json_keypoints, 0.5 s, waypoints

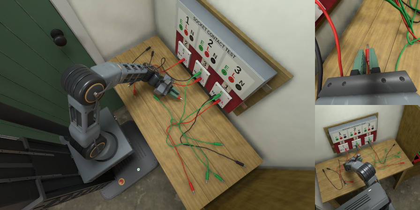R 519 -17 816, 40 -77 -50, -89 -45 -1, 12. Base. Camera 294 -270 1541, 15 33 -93, 82 -56 -7
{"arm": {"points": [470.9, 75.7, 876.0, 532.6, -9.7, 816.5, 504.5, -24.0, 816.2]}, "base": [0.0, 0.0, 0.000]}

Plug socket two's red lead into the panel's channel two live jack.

{"arm": {"points": [405.4, 31.2, 997.2, 509.6, -10.7, 953.8, 499.5, -28.3, 951.2]}}
